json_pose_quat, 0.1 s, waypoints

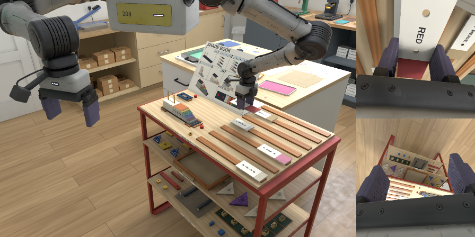R 594 57 438, 0 0 -100, 0 -100 0, 94. L -185 345 119, 0 0 -100, -85 53 0, 49. Base. Camera 1046 479 757, -81 -31 -51, -34 94 -3
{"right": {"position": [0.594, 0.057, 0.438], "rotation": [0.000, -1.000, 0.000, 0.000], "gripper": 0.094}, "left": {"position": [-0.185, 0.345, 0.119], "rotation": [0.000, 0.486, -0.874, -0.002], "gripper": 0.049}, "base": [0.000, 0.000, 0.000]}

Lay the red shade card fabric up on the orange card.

{"left": {"position": [-0.184, 0.274, 0.127], "rotation": [-0.001, 0.483, -0.876, 0.003], "gripper": 0.040}}
